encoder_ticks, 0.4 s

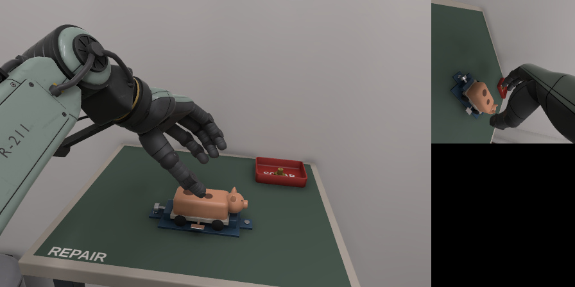R joints -4 -10 119 -33 -65 -14, 521 -101 906, 9 -64 -76, 99 10 3, 83, tips 19 6 148, 27 108 150, 5 108 150, -16 108 145. Torso joints 708. Camera 74 -191 1173, 89 14 -43, 18 -98 6
2006,1932,3402,1672,1303,1894,83,19,6,148,27,108,150,5,108,150,-16,108,145,708

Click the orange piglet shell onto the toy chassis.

2006,1957,3476,1690,1217,1839,90,19,1,148,27,110,149,5,111,150,-16,112,145,708
